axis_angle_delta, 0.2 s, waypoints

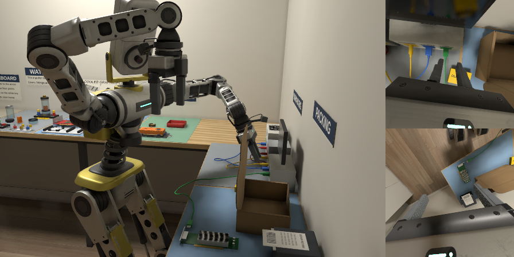R 369 -284 428, 0 0 -100, 0 100 0, 110. L 458 278 121, 44 7 -90, 14 -99 0, 31. Base. Camera 777 -997 596, -42 87 -27, 90 43 1

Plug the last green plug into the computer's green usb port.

right position: 0.0 0.0 0.0
left position: -6.1 -8.6 4.0; rotation: 0.00 0.08 -1.00 21.5
base: 0.0 0.0 0.0
